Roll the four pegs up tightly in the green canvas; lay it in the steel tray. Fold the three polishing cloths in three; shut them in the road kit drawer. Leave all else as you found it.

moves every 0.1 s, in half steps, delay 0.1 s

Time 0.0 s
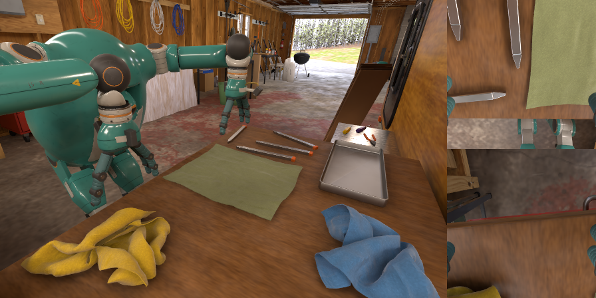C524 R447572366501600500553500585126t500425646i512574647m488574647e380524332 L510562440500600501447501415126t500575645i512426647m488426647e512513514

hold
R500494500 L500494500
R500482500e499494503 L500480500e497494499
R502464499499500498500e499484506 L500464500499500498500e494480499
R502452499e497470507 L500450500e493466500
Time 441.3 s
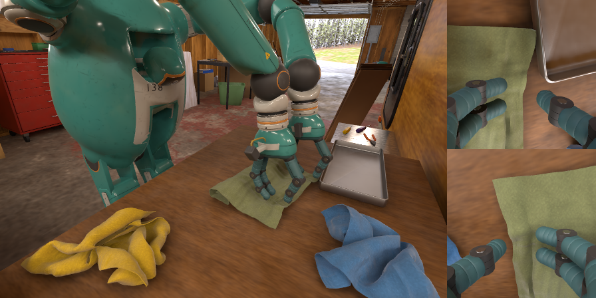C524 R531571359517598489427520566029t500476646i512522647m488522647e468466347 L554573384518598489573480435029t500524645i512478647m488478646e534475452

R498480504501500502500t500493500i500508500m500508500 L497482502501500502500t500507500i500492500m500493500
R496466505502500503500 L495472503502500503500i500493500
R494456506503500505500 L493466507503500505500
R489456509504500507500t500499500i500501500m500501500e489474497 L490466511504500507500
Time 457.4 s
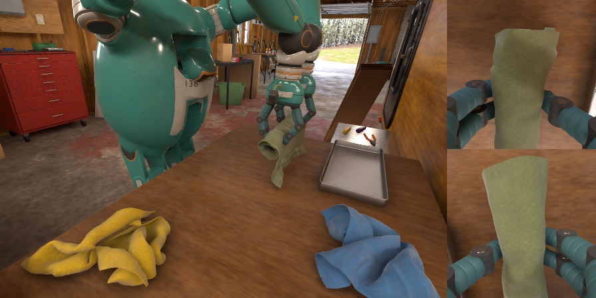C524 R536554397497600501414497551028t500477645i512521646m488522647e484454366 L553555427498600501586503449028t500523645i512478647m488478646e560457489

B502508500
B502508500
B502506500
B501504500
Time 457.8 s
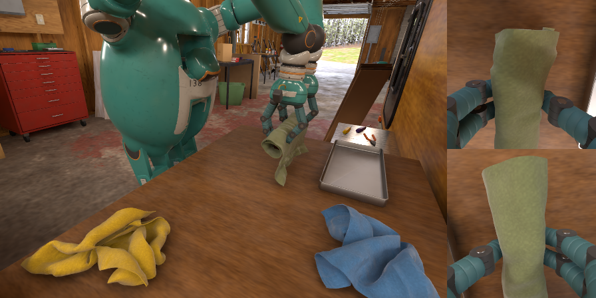C524 R539554400497600501414497551028t500477645i512521646m488522647e486454368 L556555429497600501586503449028t500523645i512478647m488478646e562457492

hold
hold
hold
hold
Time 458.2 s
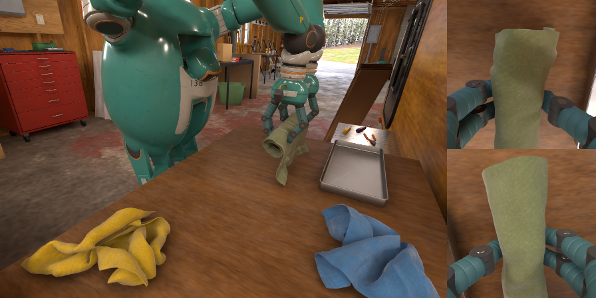C524 R540554400497600501414497551028t500477645i512521646m488522647e487454369 L556555430497600501586503449028t500523645i512478647m488478646e563457492

hold
hold
hold
hold
hold
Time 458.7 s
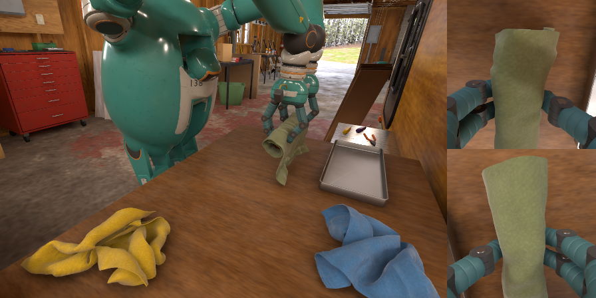C524 R540554400497600501414497551028t500477645i512521646m488522647e487454369 L556555430497600501586503449028t500523645i512478647m488478646e563457492

hold
hold
hold
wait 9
R500496500 L500496500
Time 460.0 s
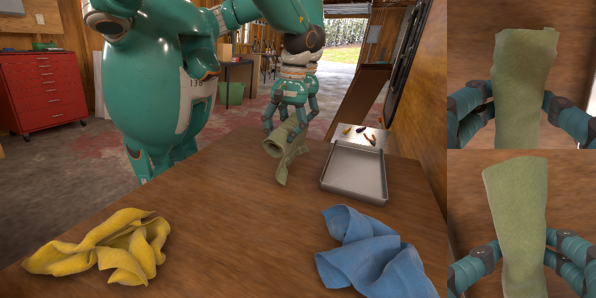C524 R540554400497600501414497551028t500477645i512521646m488522647e487454369 L556555430497600501586503449028t500523645i512478647m488478646e563457492

R500494500e501498494 L500494500e507498503
R500494500e503500486 L500494500e512502504
Re505506481 Le519508505
Re502504480 L502492499499500498500e520508509
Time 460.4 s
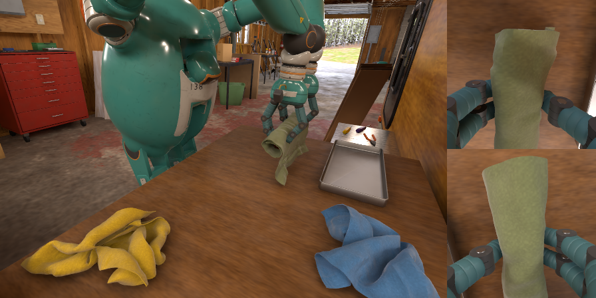C524 R540554400497600501414497551028t500477645i512521646m488522647e488455368 L556555430497600501586503449028t500523645i512478647m488478646e564458492

Re501510478 Le521516511
Re499514479 Le518518510
R502494499i500488496e498516482 L500494500e515518509
R500498500e498520485 L500498500e515524509
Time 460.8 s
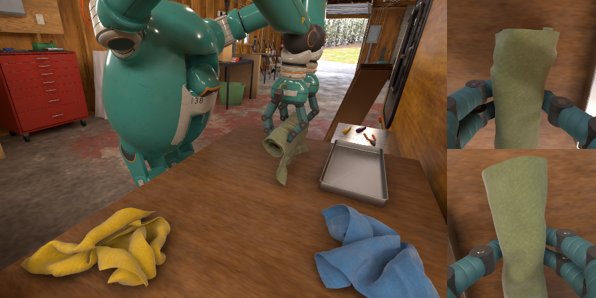C524 R540553400497600501414497551028t500477645i512521646m488522647e488457363 L556555430498600500586502449028t500523645i512478647m488478646e568461494

R500500500e496522486 L500500500e512526509
Re496518490 Le507518507
R500498500 L498498501
L500500500501500502500
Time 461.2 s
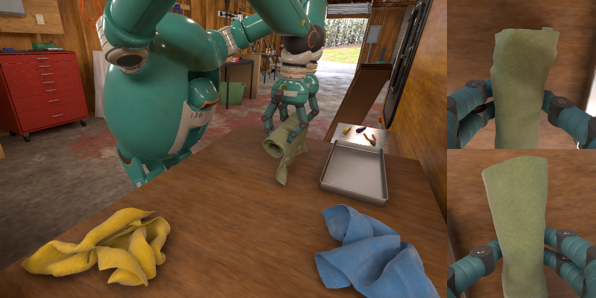C524 R540554400497600501414497551028t500477645i512521646m488522647e487462360 L556555430498600500586502449028t500523645i512478647m488478646e571466496

L500502500
hold
hold
hold
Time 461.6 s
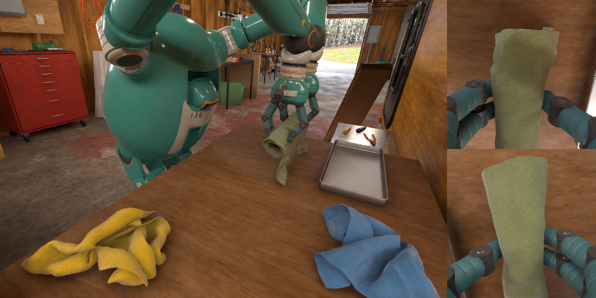C524 R540554400497600501414497551028t500477645i512521646m488522647e487462360 L556555430497600501586503449028t500523645i512478647m488478646e571466496

hold
hold
hold
hold
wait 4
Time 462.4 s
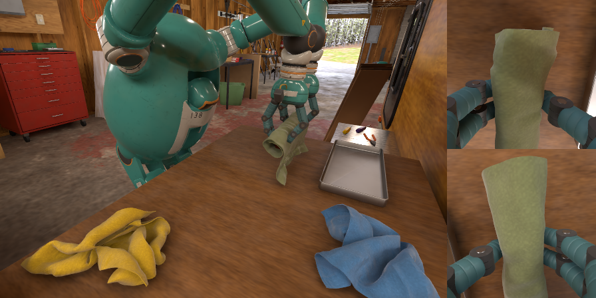C524 R540554400497600501414497551028t500477645i512521646m488522647e487462360 L556555430497600501586503449028t500523645i512478647m488478646e571466496

hold
hold
hold
E504490
E512465
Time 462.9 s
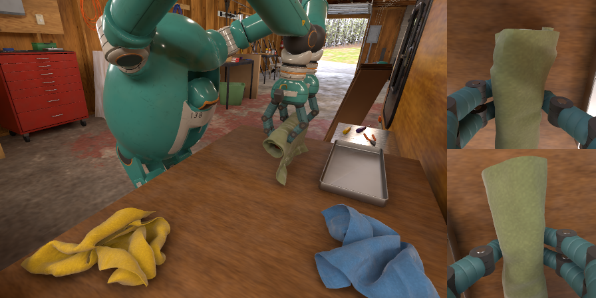C524 R540554400497600501414497551028t500477645i512521646m488522647e487462360 L556555430497600501586503449028t500523645i512478647m488478646e571466496

E522432
E531404
E535390
E533397
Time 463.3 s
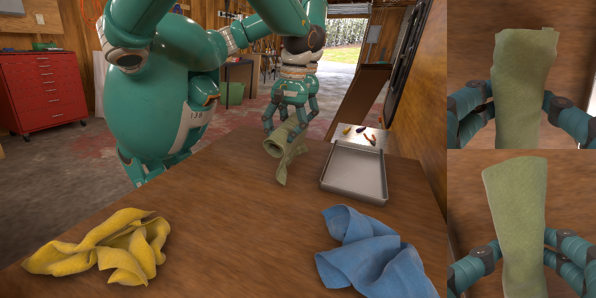C524 R540554400497600501414497551028t500477645i512521646m488522647e487462360 L556555430497600501586503449028t500523645i512478647m488478646e571466496

E524423
hold
hold
hold
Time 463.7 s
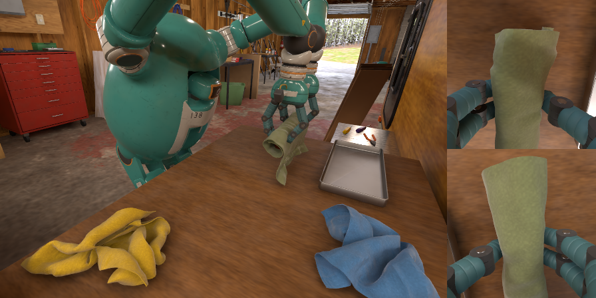C524 R540554400497600501414497551028t500477645i512521646m488522647e487462360 L556555430497600501586503449028t500523645i512478647m488478646e571466496

hold
hold
hold
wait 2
R505500502 L505498502
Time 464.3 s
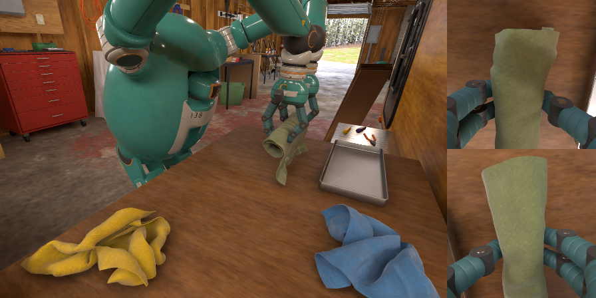C524 R540554400497600501414497551028t500477645i512521646m488522647e487462360 L556555430497600501586503449028t500523645i512478647m488478646e571466496

R510500505 L510498505
R515500507 L515500507
R520500508 L518502508500498500500
R522500507500498500500 L522502507
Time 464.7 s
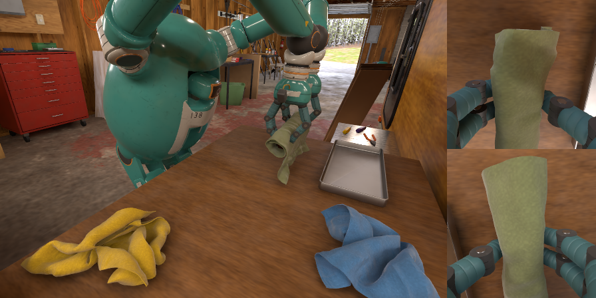C524 R542554401497600501414497551028t500477645i512521646m488522647e489463361 L559555431497600501586503449028t500523645i512478647m488478646e571467497

R524502508 L524500508
R526502507 L524500508
R528502507 L527502509499498498500
R528504507 L527502509
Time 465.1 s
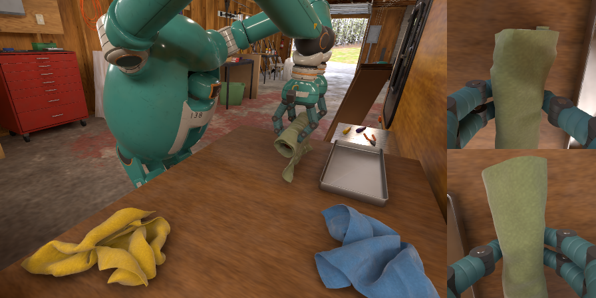C524 R548554403497600501414497550028t500477645i512521646m488522647e493465363 L564556433497600501587503450028t500523645i512478647m488478646e572468500

R526504507 L526502507
R526504507 L526504507
R525504505500498500500 L525504505
R523504504 L523502504
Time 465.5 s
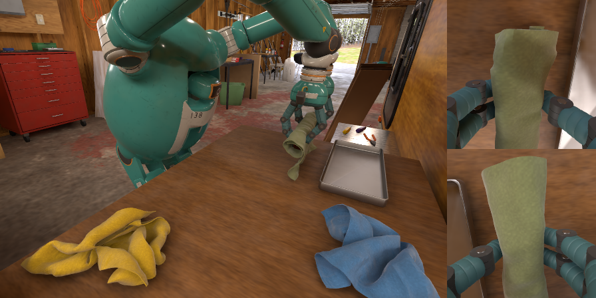C524 R553555404497600501414497550028t500477645i512521646m488522647e497468366 L569556434498600501587503450028t500523645i512478647m488478646e573470502

R522504502 L523502504
R522506502 L523506504
R525506504 L523508504
R525508504 L525508504
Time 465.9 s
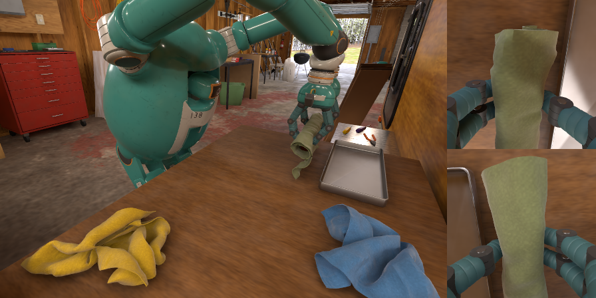C524 R559557405497600501413497549028t500477645i512521646m488522647e500471369 L575558435497600501587503450028t500523645i512478647m488478646e574471504

R522508502 L525508504
R522510501e516510515 L522508502
R522510501 L522510501
R523510498 L523510500
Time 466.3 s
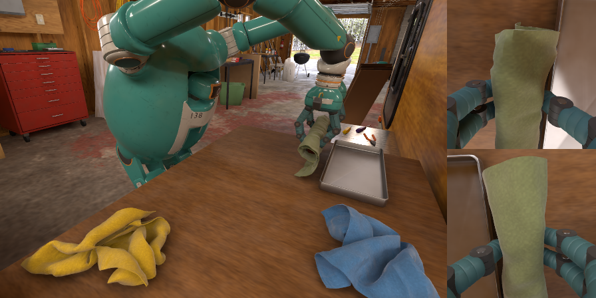C524 R564559405497600501413497549028t500477645i512521646m488522647e504474372 L580560435497600501587503450028t500523645i512478647m488478646e575473504

R522510496 L522508496
R519510495 L519508495
R519510493 L519508493
R518508491 L518508491
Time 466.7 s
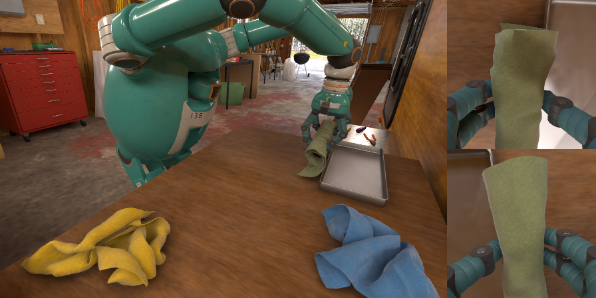C524 R568561405497600501413497549028t500477645i512521646m488522647e506478374 L584562435497600501587503450028t500523645i512478647m488478646e576476503

R517508489 L519508489
R519508489 L519508489
R519508489 L519508489
R519508489 L519508489
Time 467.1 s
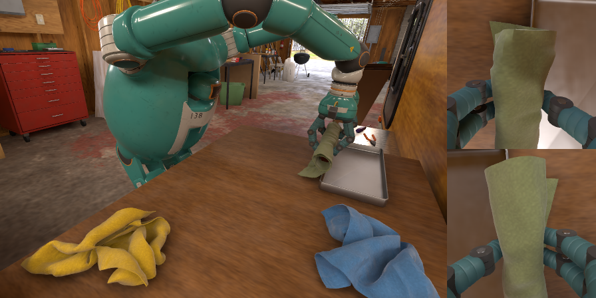C524 R573563402497600501413497549028t500477645i512521646m488522647e508482375 L589564432497600501587503451028t500523645i512478647m488478646e576478500

R519508487 L519506489
R519508487e510514511 L519506489
R521508488e509514514 L519506489
R521506488e510514515 L521506488
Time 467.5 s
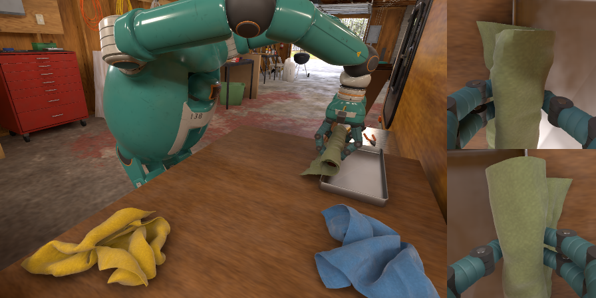C524 R577565400497600501413497549028t500477645i512521646m488522647e510486377 L593566430497600501587503451028t500523645i512478647m488478646e577481497

R523502487499500498500 L523502487
R521508488 L519506489
R517510489 L517508489
R514512493 L514512493
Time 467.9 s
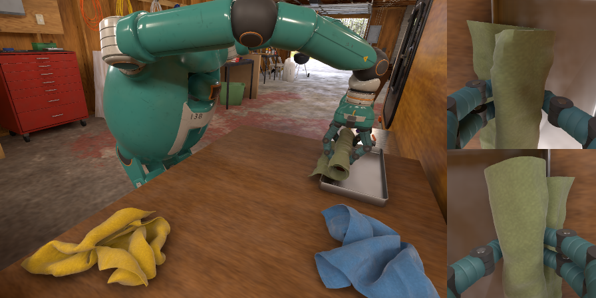C524 R582567397497600501413497549028t500477645i512521646m488522647e513490380 L598568427497600501587503450028t500523645i512478647m488478646e577484494

R511516494 L511518494
R507520495 L509520495
R506520498 L505520496
R502512499 L502512499
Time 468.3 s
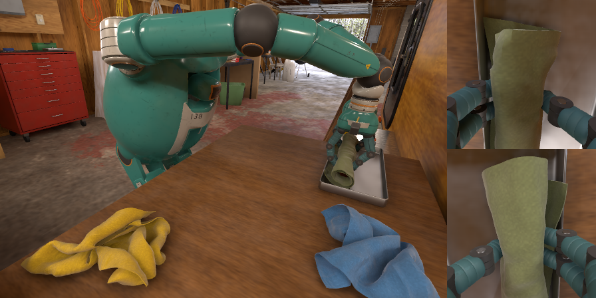C524 R584571396497600501413497549028t500477645i512521646m488522647e514494383 L600572426498600501587503451028t500523645i512478647m488478646e577487491

hold
R500498500
hold
hold
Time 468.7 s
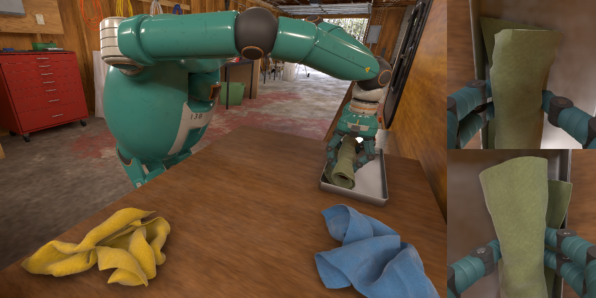C524 R584572396497600501413497549028t500477645i512521646m488522647e514496383 L600573426498600501587502450028t500523645i512478647m488478646e577488491

hold
hold
hold
hold
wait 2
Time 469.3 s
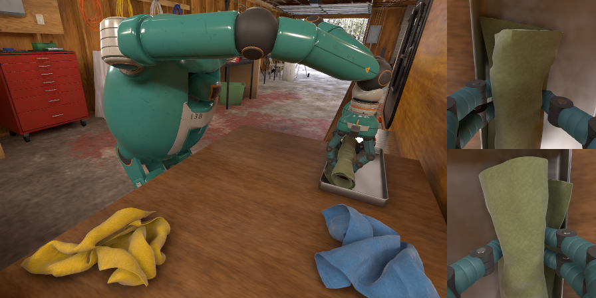C524 R584572396497600501413497549028t500477645i512521646m488522647e514496383 L600573426498600501587502450028t500523645i512478647m488478646e577488491

hold
hold
hold
hold
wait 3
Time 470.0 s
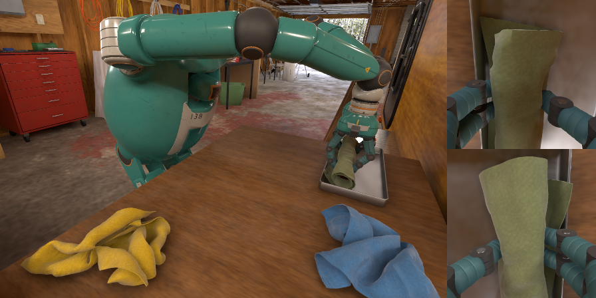C524 R584572396497600501413497549028t500477645i512521646m488522647e514496383 L600573426498600501587502450028t500523645i512478647m488478646e577488491

hold
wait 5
R502500499 L502498499
R505500496 L505500496
R507500495 L507500495
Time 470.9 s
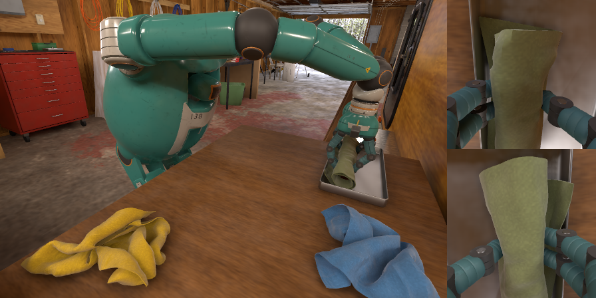C524 R585572395497600501413497549028t500477645i512521646m488522647e514496383 L601573426498600501587502450028t500523645i512478647m488478646e577488491

R508502497 L507500495500498500500
R508502497 L508500497
R507502495 L507502495
R507502495 L507502495
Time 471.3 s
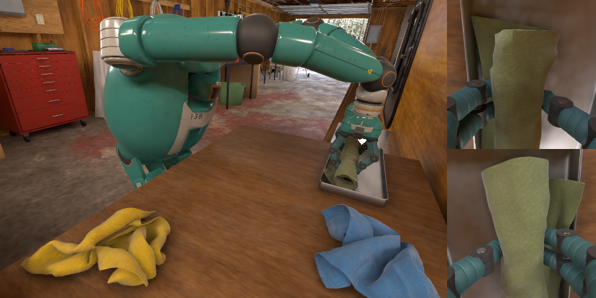C524 R586572395497600501413497549028t500477645i512521646m488522647e515498385 L602573425498600501587503451028t500523645i512478647m488478646e577489489

R508502497 L507502495
R508502497 L508502497
R506504498 L506504498
R502504499
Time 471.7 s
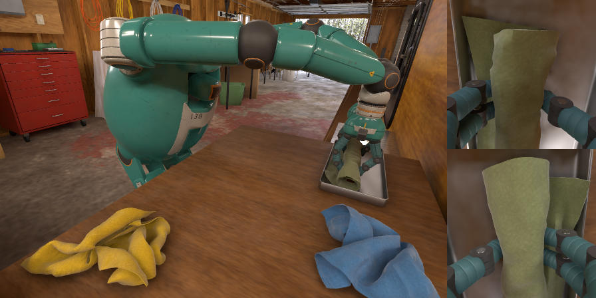C524 R588573394497600501413497549028t500477645i512521646m488522647e516501387 L604574424498600501587503451028t500523645i512478647m488478646e577491488

R502504499 L502502499
R500504500 L500504500
R500504500 L500506500
R499504498
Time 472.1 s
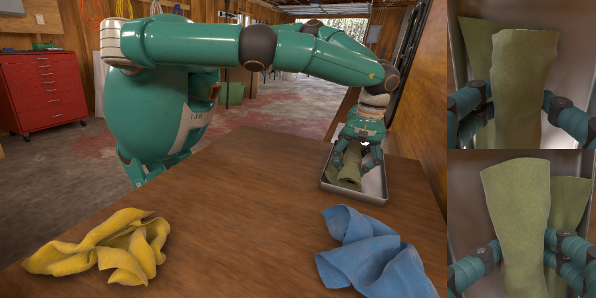C524 R588574394497600501413497549028t500477645i512521646m488522647e516502388 L604575424498600501587502451028t500523645i512478647m488478646e577491487

R500504500 L500502500
hold
Rt500517494
hold
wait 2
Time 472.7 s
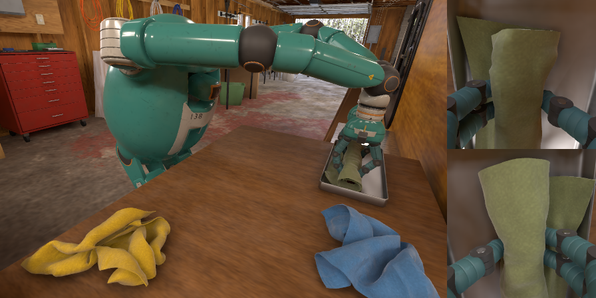C524 R588574394497600501413497549028t500477645i512521646m488522647e516502388 L604575424498600501587502451028t500523645i512478647m488478646e577492487

R500500500
R500502500t500516494m500487496 Lt500484494
Rt500510496i500493497m500492497 Lt500489496i500508497m500508497
Rt500500499i500502499m500502499 Lt500500499i500498499m500498499
Rt500492500i500509500m500508500 Lt500508500i500492500m500492500
Rt500491500i500509500m500509500 Lt500509500i500491500m500491500
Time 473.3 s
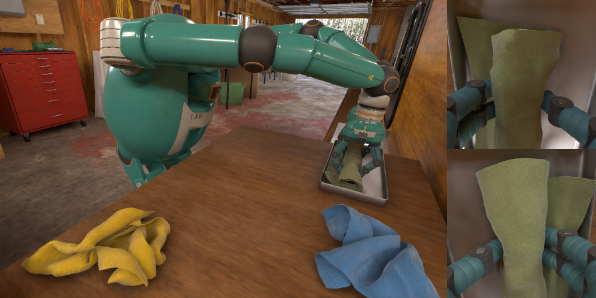C524 R588575394497600501413497549029t500476645i512522646m488522646e516503388 L604575424498600501587502451029t500523645i512478647m488478646e577492487

Rt500492501i500508501 L500500500t500508501m500493501
Rt500497500i500503500
Rt500499500i500501500m500501500 Lt500501500i500499500m500499500
hold
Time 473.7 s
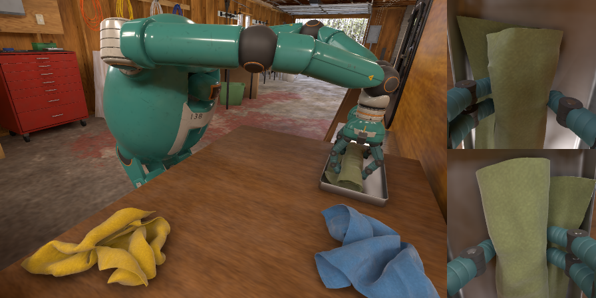C524 R588575394497600501413497549047t500468645i512531646m488531646e516503388 L604576424498600501587502451046t500532645i512469646m488469646e577492487

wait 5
Rt500497500i500503500m500503500 Lt500503500i500497500m500497500
R500496500 L500498500
R500492500 L500494500
R502490499 L500490500
R502490499t500496500i500505500m500505500 L499490498502500499500t500504500i500496500m500496500
R500492500t500487500i500513500m500513500 L500492500t500512500i500487500m500487500
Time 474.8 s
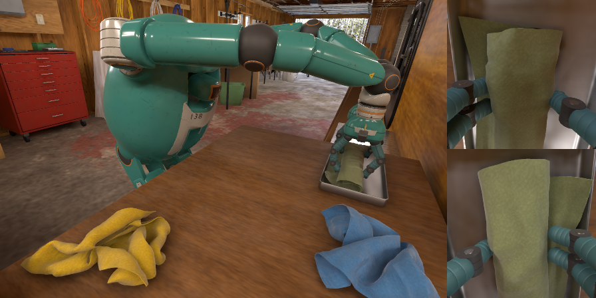C524 R588573393497600501413497549052t500465645i512534646m488534646e516502388 L604574424498600501587502451051t500535645i512466646m488466646e577491487

R497494499503500501500 L500494500501500502500t500512500
R498494501 L498494501t500509500i500491500m500491500
R498496501501500502500i500504500 L498496501501500502500e498492494
R496496501501500502500 L497496503
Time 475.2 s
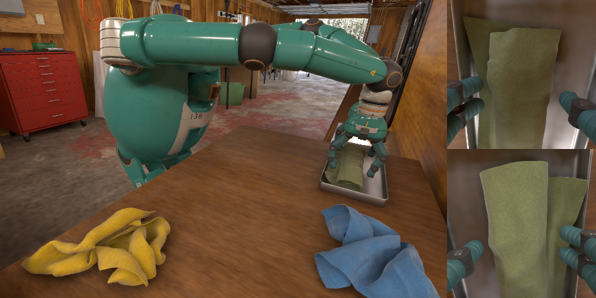C524 R588572394497600502413496549075t500453645i512545646m488545646e516501388 L604573424497600502587503451075t500546645i512455647m488455647e577491487

R495496504501500502500 L496496501503500501500
R497494503501500502500 L497496503
R497496503 L494496502501500502500
R495498504501500502500
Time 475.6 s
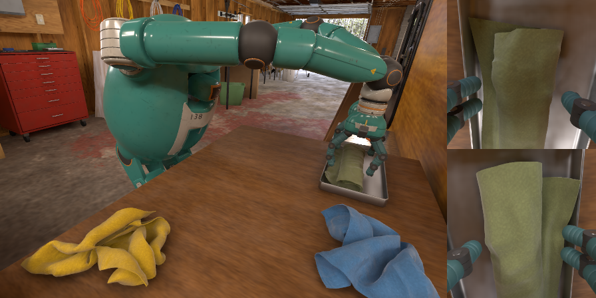C524 R587571394496600502413495549077t500452645i512547646m488546646e516501388 L603572424496600503587505451077t500548645i512454647m488454647e576489487

R494498502t500496500i500504500m500504500 L496498501501500502500t500504500i500496500m500496500
R494500502t500488500i500512500m500512500 L495500504t500512500i500488500m500488500
R496500501t500485500i500515500m500515500 L495500504t500515500i500485500m500485500
R494500502 L494500502
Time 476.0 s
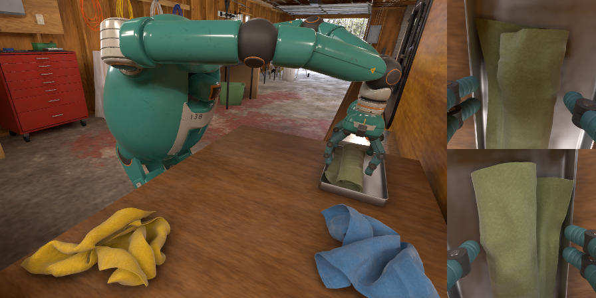C524 R586571395495600503413494549086t500448645i512551647m488551646e516500387 L602572425495600503587506451086t500552646i512449647m488449647e576489487

R495500504t500494500 L494502502499500498500
R495502504499500498500e497486492 L494502502
R492502503e497484491 L495500504
R492500503 L493500505
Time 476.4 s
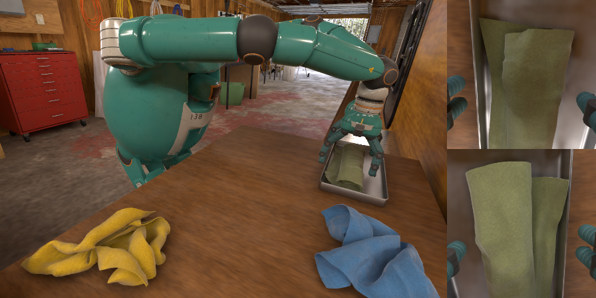C524 R585571395495600503413495549108t500436645i512562647m488562646e515498385 L601572425496600503587505451108t500563646i512438647m488438647e577488488

R494500502 L495502504
R495502504 L495502504
L494502502
R496500501 L496500501
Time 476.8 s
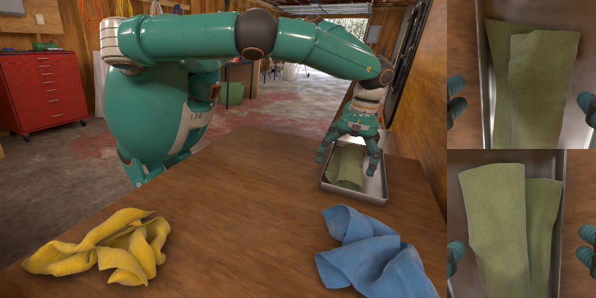C524 R584571396495600503413495549109t500436645i512562647m488562646e514496383 L600572426496600503587505451108t500564646i512438647m488438647e577487489

L498500501499500498500
hold
R500500500
hold
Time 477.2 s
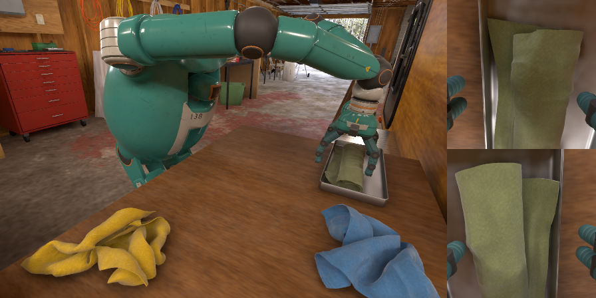C524 R583571396496600503413495549109t500436645i512562647m488562646e514495383 L599572426497600502587504451108t500564646i512438647m488438647e577487490

hold
R502504499499500498500t500499500i500502500m500502500 L502504499t500501500i500498500m500498500
R504506499 L504506499
R503508497499500498500 L504508499497500499500t500501500
R504510499499500498500 L503508497
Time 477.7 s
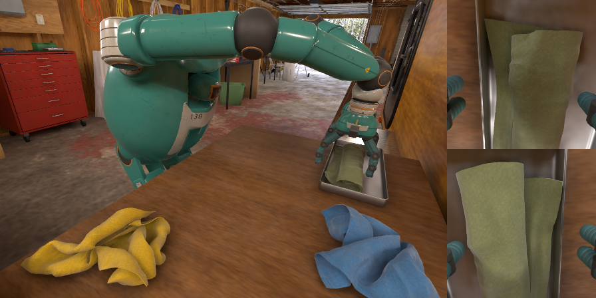C524 R584572396496600502413496549112t500435645i512564647m488563646e514496383 L600573426497600502587504451111t500564645i512437647m488437647e577488490

R502512499 L502512499499500498500
R502512499 L502514499
R500514500 L500514500499500498500
R500516500 L500512500
